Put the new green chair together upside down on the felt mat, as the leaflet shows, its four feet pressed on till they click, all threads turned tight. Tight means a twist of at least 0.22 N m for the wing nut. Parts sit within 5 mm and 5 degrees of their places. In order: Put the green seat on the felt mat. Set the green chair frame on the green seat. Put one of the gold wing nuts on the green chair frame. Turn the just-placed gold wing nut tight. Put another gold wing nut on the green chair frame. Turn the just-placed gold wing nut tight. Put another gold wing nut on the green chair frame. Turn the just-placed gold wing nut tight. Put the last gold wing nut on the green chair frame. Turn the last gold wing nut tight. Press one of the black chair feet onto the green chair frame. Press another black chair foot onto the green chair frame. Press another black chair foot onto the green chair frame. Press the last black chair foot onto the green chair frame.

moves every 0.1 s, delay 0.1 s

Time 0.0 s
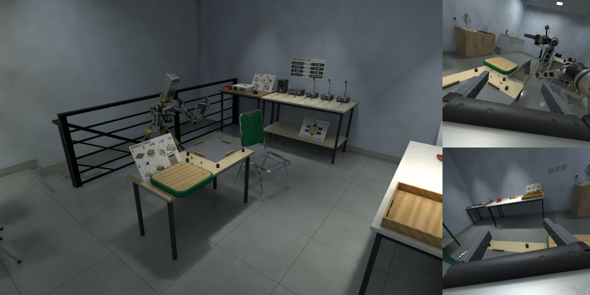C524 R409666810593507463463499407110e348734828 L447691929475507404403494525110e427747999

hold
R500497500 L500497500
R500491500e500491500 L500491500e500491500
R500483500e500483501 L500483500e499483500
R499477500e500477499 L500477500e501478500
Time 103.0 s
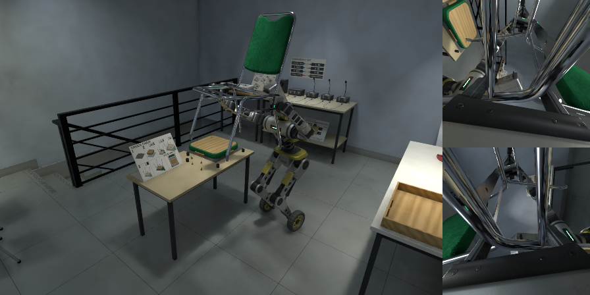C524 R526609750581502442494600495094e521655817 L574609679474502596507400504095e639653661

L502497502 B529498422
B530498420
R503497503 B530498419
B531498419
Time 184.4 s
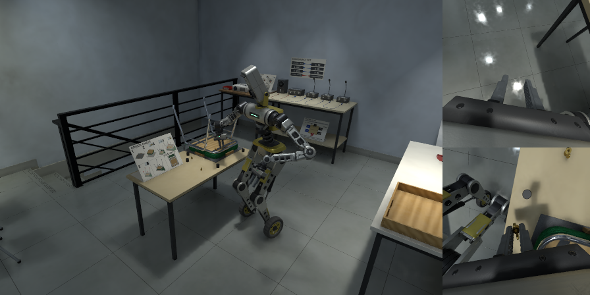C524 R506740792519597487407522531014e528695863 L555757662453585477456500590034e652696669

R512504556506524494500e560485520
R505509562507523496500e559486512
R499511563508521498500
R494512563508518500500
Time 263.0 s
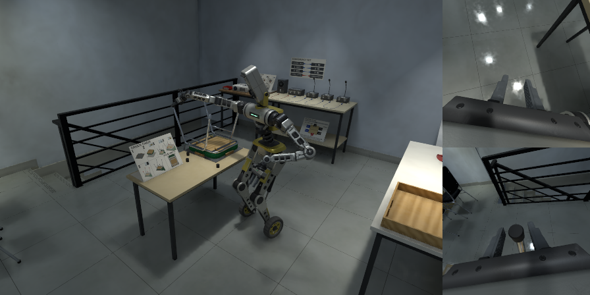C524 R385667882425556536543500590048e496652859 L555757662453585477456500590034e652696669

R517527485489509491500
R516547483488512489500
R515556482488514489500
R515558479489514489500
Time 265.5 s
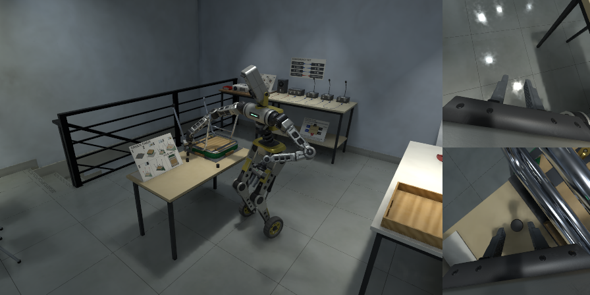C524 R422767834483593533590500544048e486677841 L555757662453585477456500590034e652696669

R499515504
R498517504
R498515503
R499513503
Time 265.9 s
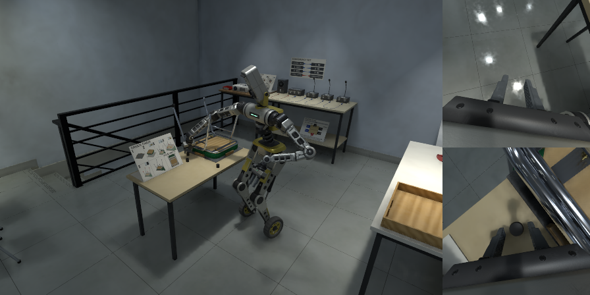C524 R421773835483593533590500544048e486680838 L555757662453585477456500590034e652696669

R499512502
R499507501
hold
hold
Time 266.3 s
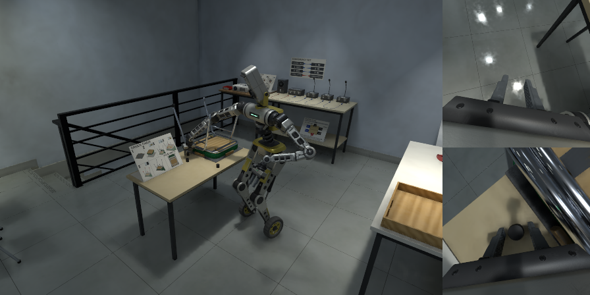C524 R421777836483593533590500544048e486684834 L555757662453585477456500590034e652696669

R500500501500500500460
R500500500500500500460
R500500500500500500460
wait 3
R500488499
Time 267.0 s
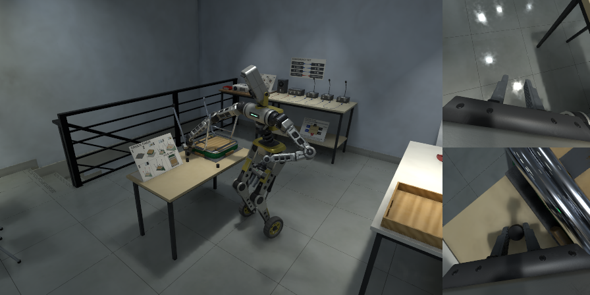C524 R421777836483593533590500544029e486684834 L555757662453585477456500590034e652696669

R499476496500499500500
R497471489499497499500
R496472480498495498500
R494470470496492498500e495484503
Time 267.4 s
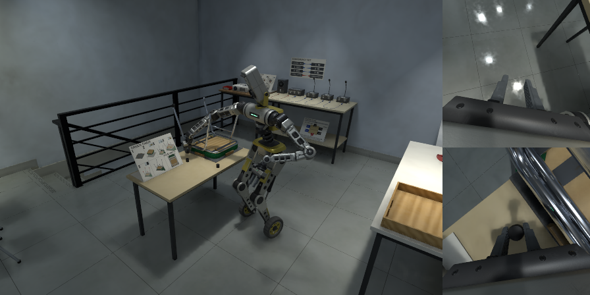C524 R420769834483593532589500546029e486679839 L555757662453585477456500590034e652696669

R493468463495489498500
R494464458495486498500
R496461456496484498500
R498457459496482497500
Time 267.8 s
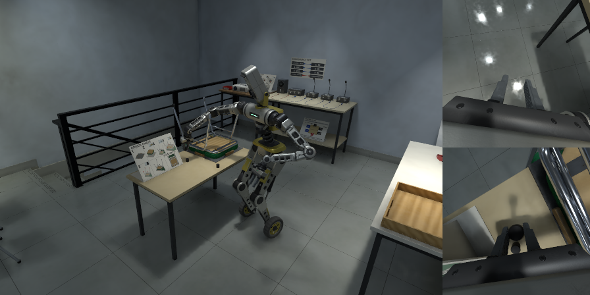C524 R418754818481595523580501560029e484672840 L555757662453585477456500590034e652696669

R502454462496479497500
R507450468497477497500
R511448476498476497500
R517447488499473497500
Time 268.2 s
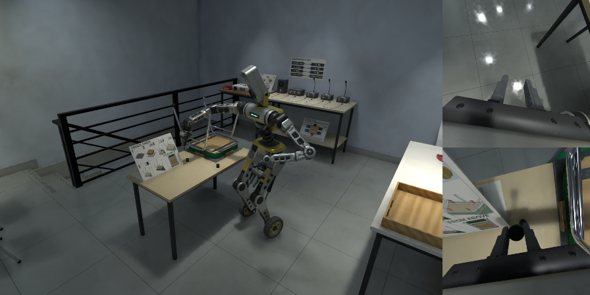C524 R419733801479597512557502582029e483666841 L555757662453585477456500590034e652696669

R524449500500471496500
R530453512501471495500
R533457521501471494500
R535461527500472494500
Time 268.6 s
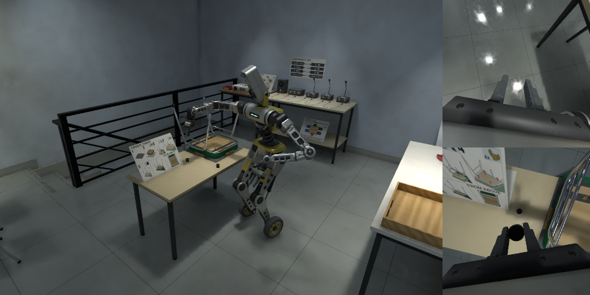C524 R429711800481598503517500599029e489658851 L555757662453585477456500590034e652696669

R537464529500473495500
R539465528499474496500
R540463524498475498500
R540461518496475500500
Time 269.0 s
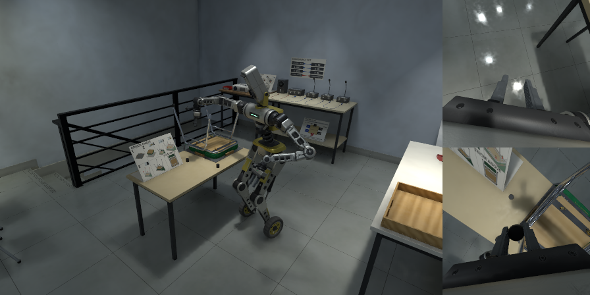C524 R445694812487599496475500597029e503651864 L555757662453585477456500590034e652696669

R541459511495474502500e534496518
R542459503494474505500e531502514
R542460496493474507500e527505511
R540463492493476508500
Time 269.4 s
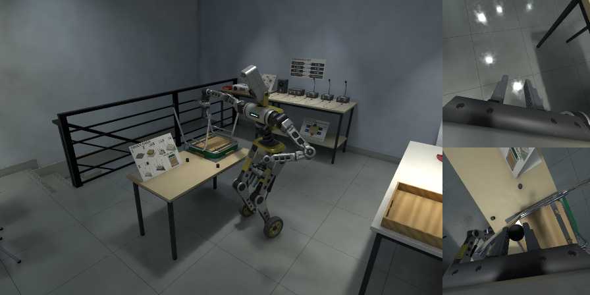C524 R463676817486598485439504579029e518649873 L555757662453585477456500590034e652696669

R537469489493478509500
R527478490494484507500
R517487493496490504500
R508494496
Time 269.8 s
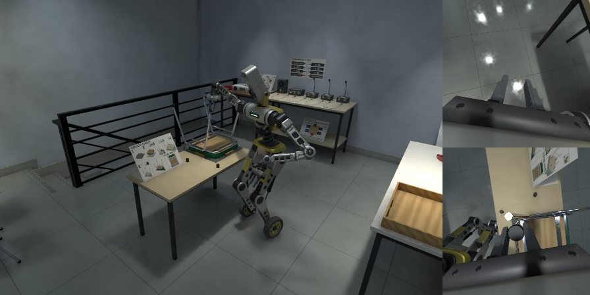C524 R479662814481594471417500556029e527652876 L555757662453585477456500590034e652696669

R502498499499499501500
hold
hold
R494502492
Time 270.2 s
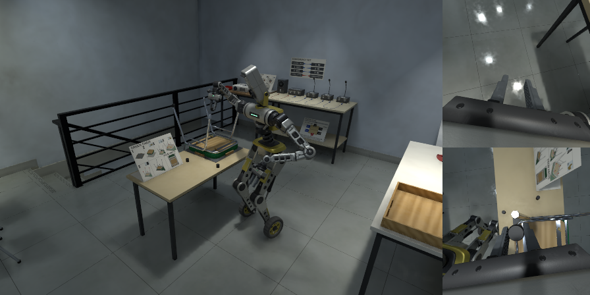C524 R481661813480593468415500552029e528653876 L555757662453585477456500590034e652696669

R489504484
R488506483
R490508486
R495511491
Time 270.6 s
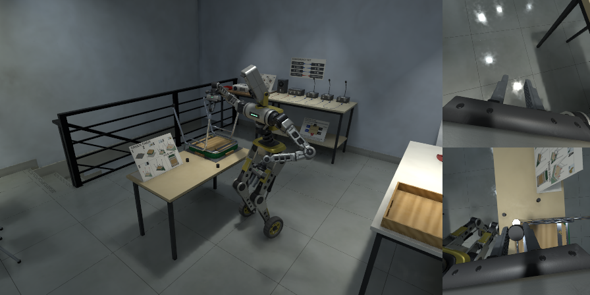C524 R478662807480593468415500552029e523651874 L555757662453585477456500590034e652696669

R498512496500500500500
R499511499
R500511500
hold
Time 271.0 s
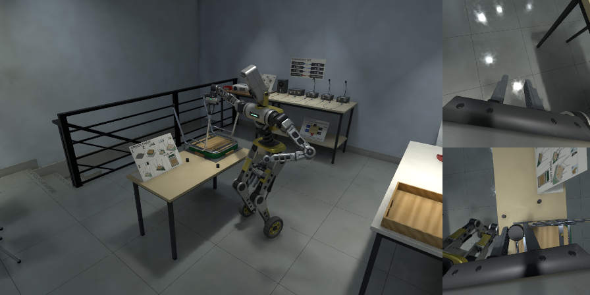C524 R476667805481593468415500552029e523651874 L555757662453585477456500590034e652696669

R500502500
R500500500
hold
R500500500
R500504500
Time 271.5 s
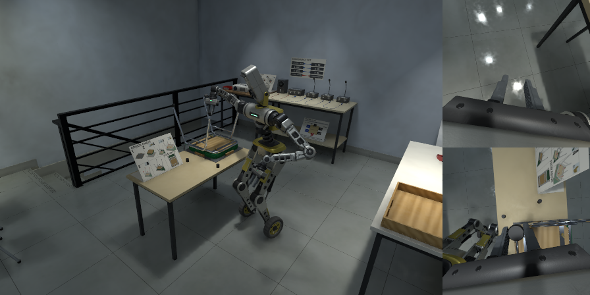C524 R476669805480593468415500552029e524651875 L555757662453585477456500590034e652696669

R500508500
R500510500
R500509500
R500510500
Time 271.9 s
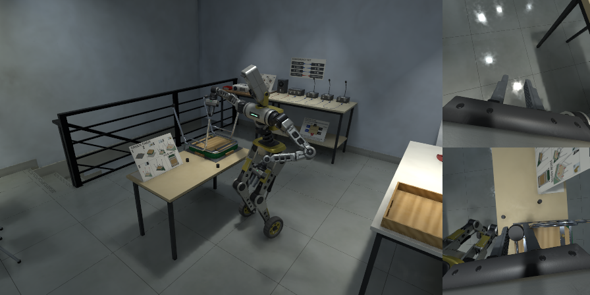C524 R476671805480592467415500552029e526651875 L555757662452585477456500590034e652696669

hold
hold
R500506500
R500502500
R500498500e493503498
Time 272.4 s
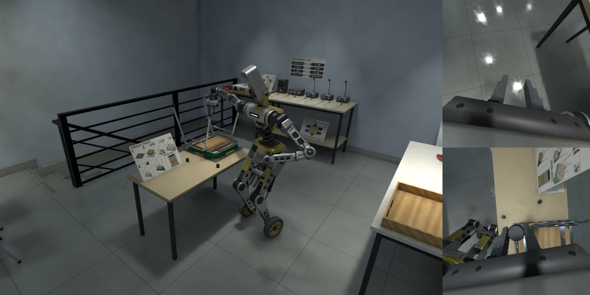C524 R476671805480592467415500552029e526651875 L555757662453585477456500590034e652696669

R500496500
R500495500
hold
R500495500
hold
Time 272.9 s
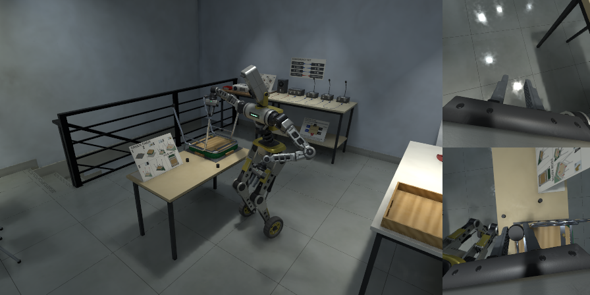C524 R476671805481593468415501552029e524652875 L555757662453585477456500590034e652696669

hold
R501497500
R501498499500500501519
hold
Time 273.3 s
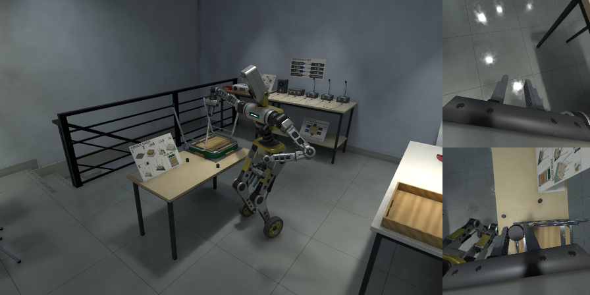C524 R476671805481593468415500552029e525652875 L555757662453585477456500590034e652696669

hold
R500502501
R500500501
R501489502
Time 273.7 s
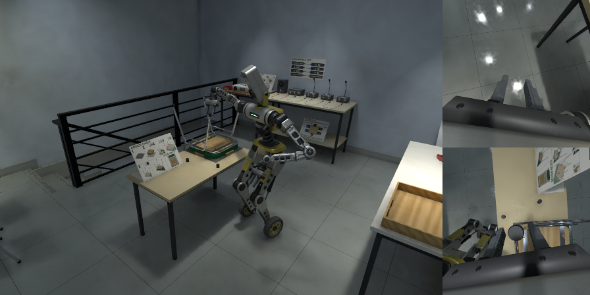C524 R476670805480593468415500552048e525652875 L555757662453585477456500590034e652696669

R500480502
R488482497
R474491491500499499500
R464510486
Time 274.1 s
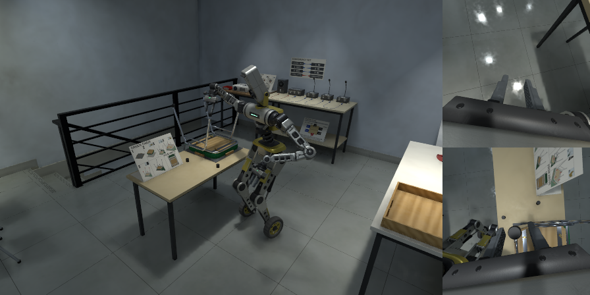C524 R473663804480593468415500552048e519651873 L555757662453585477456500590034e652696669

R459527485500498499500
R460537487
R463543490500498500500
R468548494500497500500
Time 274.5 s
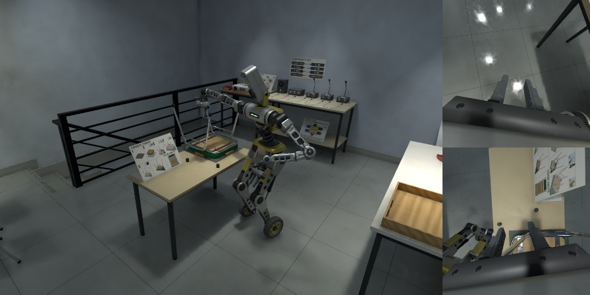C524 R453678798484593467413502549048e507650867 L555757662453585477456500590034e652696669

R473551497501497501500
R477553500501497501500
R480555503500497501500
R482556505500497501500
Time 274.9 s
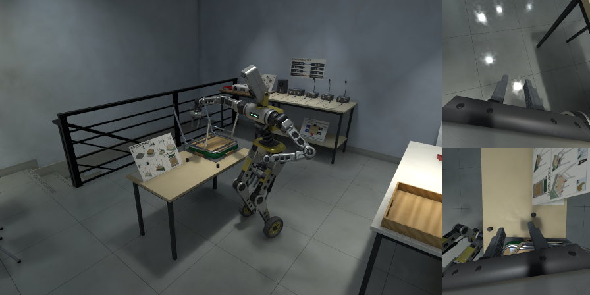C524 R444698797485593467411502545048e504651865 L555757662453585477456500590034e652696669

R484556506500497501500
R486556506500497501500
R487556507500497501500
R487556507500497501500
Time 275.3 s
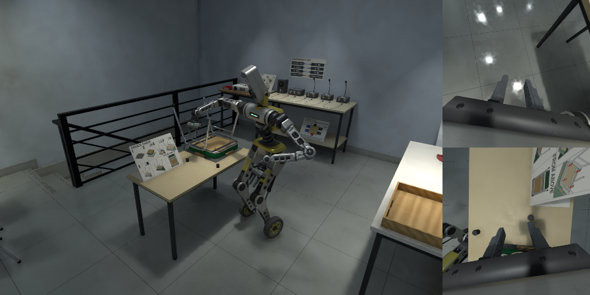C524 R437723799486593467409501541048e500654862 L555757662453585477456500590034e652696669

R487556506500497501500
R486556506500497501500e482516481
R486556505500496501500e483520478
R484551503e485526476
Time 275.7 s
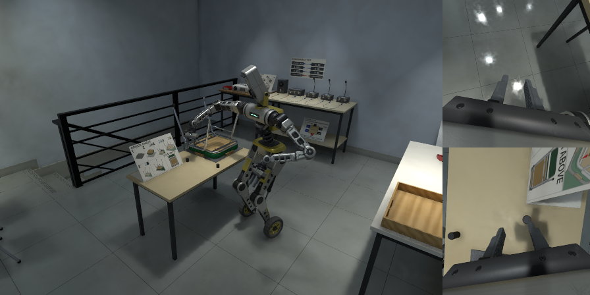C524 R430748801488593466407501536048e493661855 L555757662453585477456500590034e652696669

R486547503500498501500e487528475
R488534501500498501500
R492521500500498501500
R496509500
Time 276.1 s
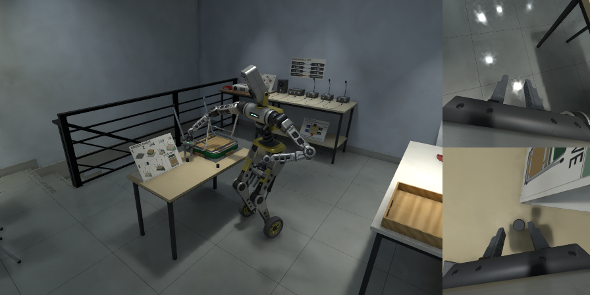C524 R425766802488593465405500532048e487673844 L555757662453585477456500590034e652696669

hold
hold
hold
R499508499
R498516498
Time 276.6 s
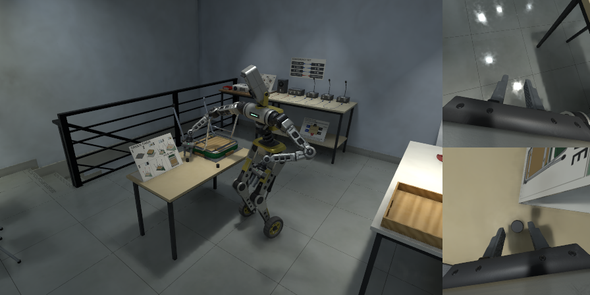C524 R424767802488593465405500532048e486675842 L555757662453585477456500590034e652696669

R499518498
R499516498
R499514498
R500512498
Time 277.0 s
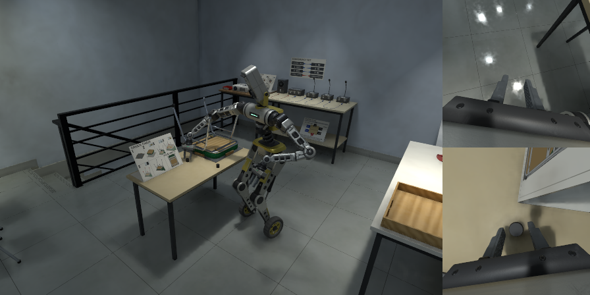C524 R424774801488593465405500532048e486680837 L555757662453585477456500590034e652696669

R500507499
hold
R500500500
R500500500500500500460
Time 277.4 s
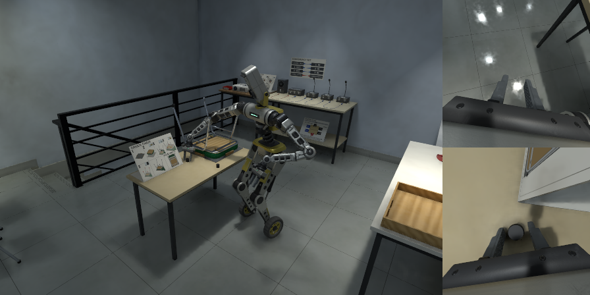C524 R424777800488593465405500532048e486683835 L555757662453585477456500590034e652696669

R500500500500500500460
R500500500500500500463
hold
hold
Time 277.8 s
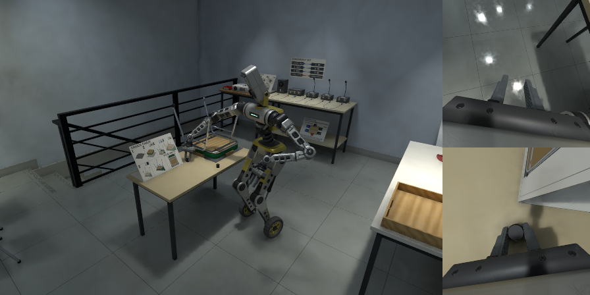C524 R424777800488593465405500532029e486683835 L555757662453585477456500590034e652696669

hold
R500487501
R500475502
R502469508498499501500
R506468514496497502500
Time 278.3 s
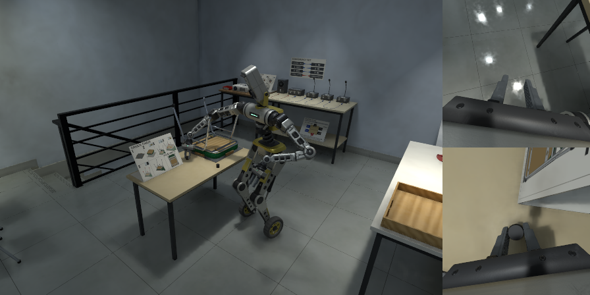C524 R424770801488593464405499532029e486678839 L555757662453585477456500590034e652696669

R508464521495496504500
R512462527494495504500
R516459532493493504500
R520459534493492504500
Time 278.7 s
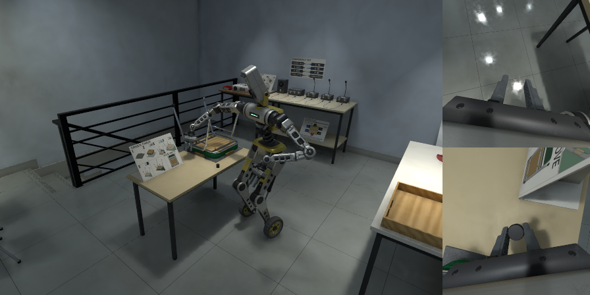C524 R428754812485589456403496525029e492667853 L555757662453585477456500590034e652696669

R525459534493491504500
R529461533493490503500
R535464531494490501500
R542467527495490500500e533470517
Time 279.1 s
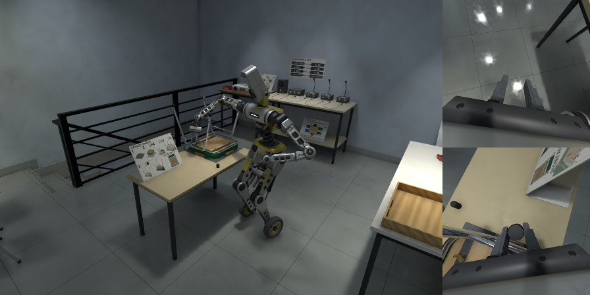C524 R440736827487583446401492513029e504652865 L555757662453585477456500590034e652696669

R549472520497489498500e534473514
R555479511498489497500
R559489500500490495500
R559497489502491493500
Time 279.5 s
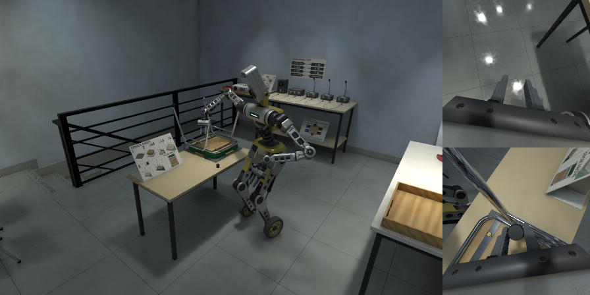C524 R462725834497581442400495497029e519638872 L555757662453585477456500590034e652696669

R556505479503492493500
R552512471504493494500
R546516464505495495500
R540518460505497495500
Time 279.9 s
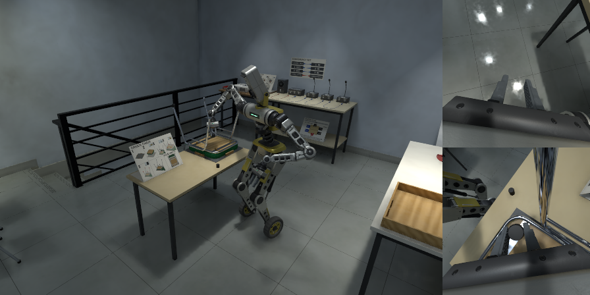C524 R486728824511584447401504486029e526629871 L555757662453585477456500590034e652696669

R534519458505498496500
R528520458505499498500
R521517463503500500500
R514513470502501500500
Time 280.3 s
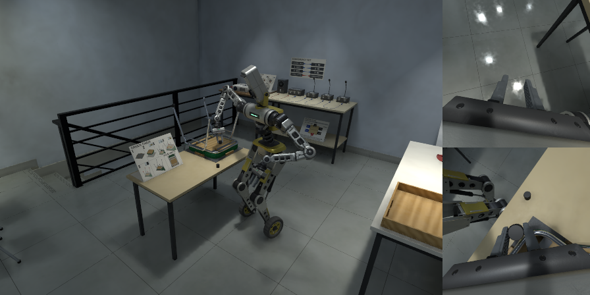C524 R501737804516587454402510484029e513631866 L555757662453585477456500590034e652696669

R510510476502501500500
R508508480502501500500
R507508481
R506509481502501501500
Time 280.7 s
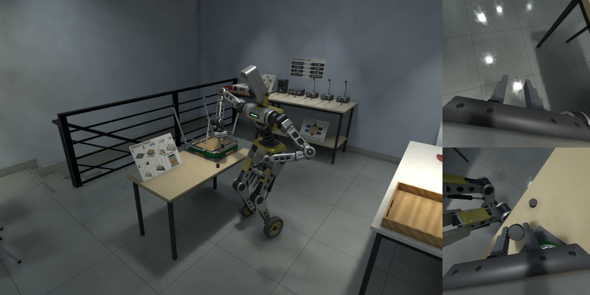C524 R505741795515588456402510485029e506635864 L555757662453585477456500590034e652696669

R507510477502501501500
R507513470502502502500
R507517460503502503500
R505519452504503505500
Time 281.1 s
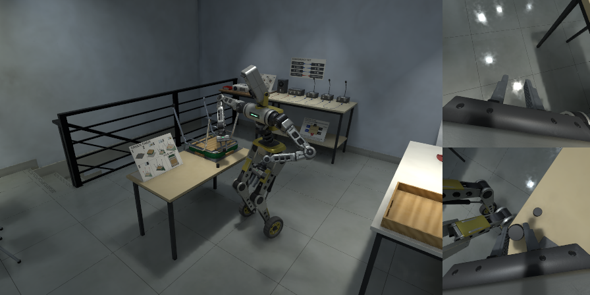C524 R509746783513590458401508487029e503650864 L555757662453585477456500590034e652696669

R503519452504504506500
R502516458503504505500e498563472
R501510471502503504500
R501505484
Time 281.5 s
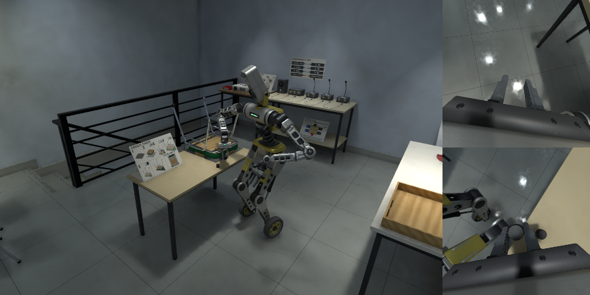C524 R510754763504593462400502493029e501682855 L555757662453585477456500590034e652696669

R501503494
R500501498
R500500500
hold
hold
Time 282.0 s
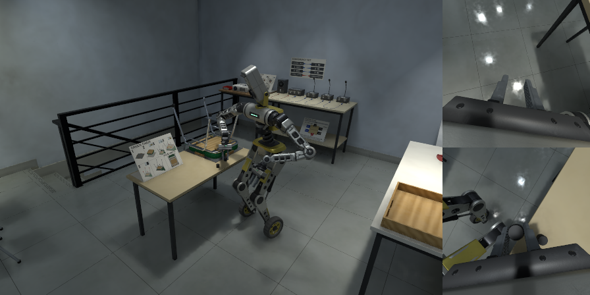C524 R510755761503593463400500493029e501688851 L555757662453585477456500590034e652696669

hold
hold
R501501500
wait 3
Re503503501
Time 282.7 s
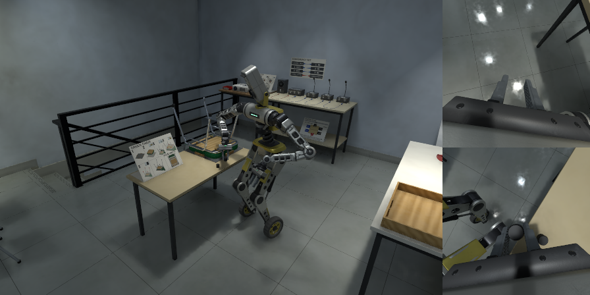C524 R510755761503593463400500493029e501688851 L555757662453585477456500590034e652696669

Re511510503
Re518515504
Re521517504
Re523518502
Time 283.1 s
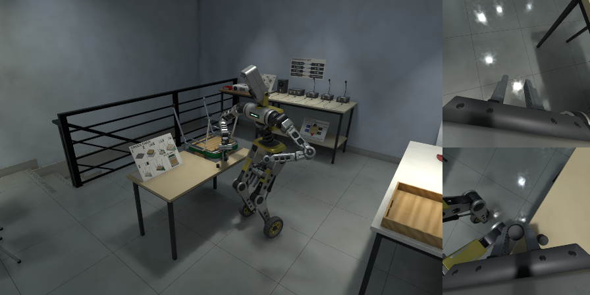C524 R511755761503593463400501493029e506692852 L555757662453585477456500590034e652696669

Re526519501
Re528520499
Re530521497
Re532522495
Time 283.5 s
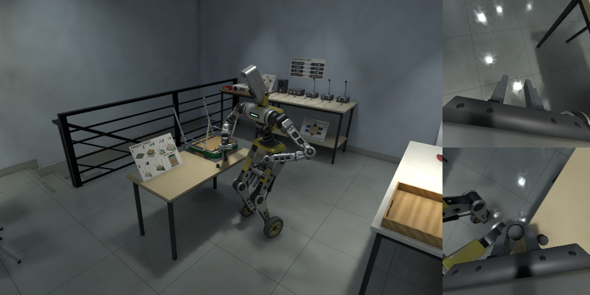C524 R510755761503593463400501493029e517700853 L555757662453585477456500590034e652696669

Re534522492
R500500500e535521488
Re536520485
Re527514488
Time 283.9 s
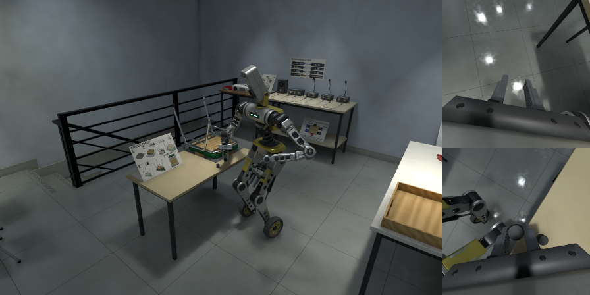C524 R510755761503593462400501493029e532710850 L555757662453585477456500590034e652696669

hold
hold
hold
B500500497
B500500490
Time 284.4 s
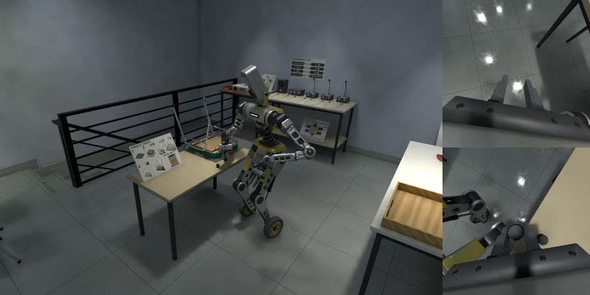C524 R510755761503593463400500493029e539713846 L555757662453585477456500590034e652696669

B500500482
B500500474
R500500501 B500500466
B500500459
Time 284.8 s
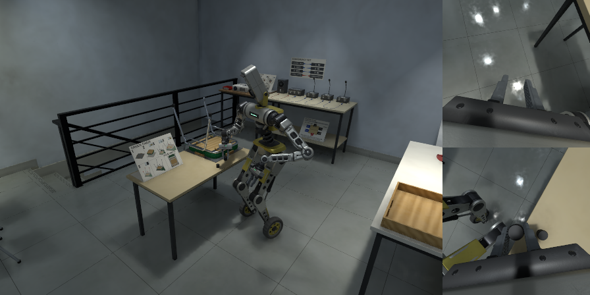C524 R510755765501593462400500498029e543713849 L550757664451585480461500592034e647696666

L499500501 B500500452
B500500446
B500500440
B500500435
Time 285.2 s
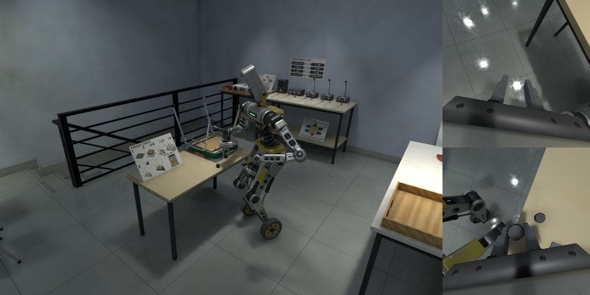C524 R511755776495593463401500513029e556713855 L535757671449585487475500597034e631696658

B500500431
B500500427
R500500501 B500500424
B500500421
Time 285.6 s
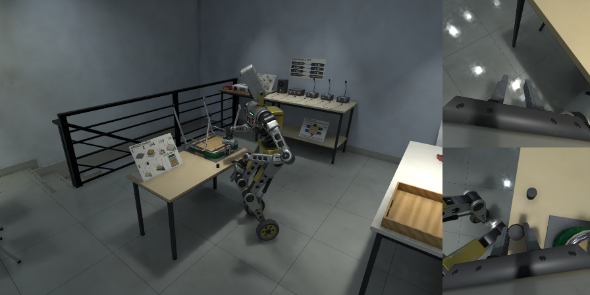C524 R515755792488593464406500534029e576713860 L517757684447585498496500600034e608696651

B500500420
B500500420
B500500420
B500500421
